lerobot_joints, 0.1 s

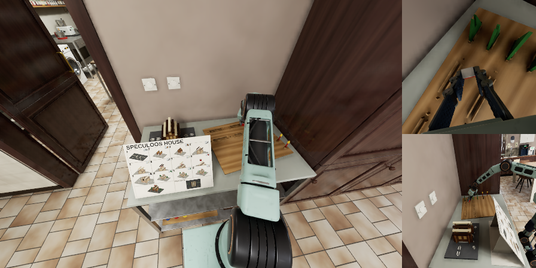R joints 21 66 -4 60 -9 25 22, 741 -335 71, 41 -30 -86, -59 -81 0, 26. Torso joints 403. Base. Camera 1 122 743, 71 -11 -70, -16 -99 0
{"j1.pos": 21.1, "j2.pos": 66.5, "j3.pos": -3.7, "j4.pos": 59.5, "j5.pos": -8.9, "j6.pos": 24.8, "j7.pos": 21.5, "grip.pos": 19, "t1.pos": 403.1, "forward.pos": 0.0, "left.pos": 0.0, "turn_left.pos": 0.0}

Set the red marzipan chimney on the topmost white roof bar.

{"j1.pos": 16.9, "j2.pos": 61.0, "j3.pos": -4.3, "j4.pos": 68.1, "j5.pos": -9.4, "j6.pos": 22.2, "j7.pos": 22.3, "grip.pos": 18, "t1.pos": 403.1, "forward.pos": 0.0, "left.pos": 0.2, "turn_left.pos": 0.0}
